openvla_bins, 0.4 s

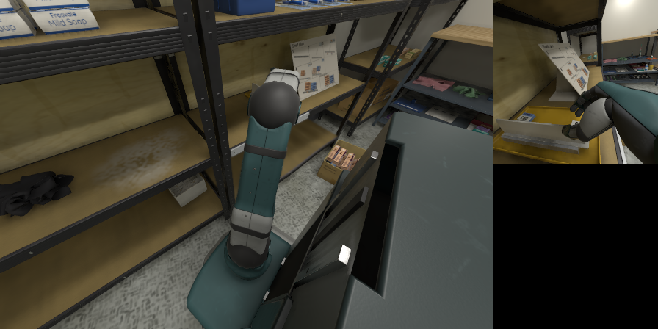R 173 -365 831, -34 -10 94, 87 -41 28, 29, tips 15 25 125, 21 69 125, 4 69 125. Base. Head -54 49. Camera 1129, 0 -66 -75

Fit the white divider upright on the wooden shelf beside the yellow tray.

125 136 148 129 125 132 77 128 128 128 128 128 128 128 128 128 128 128 128 128 128
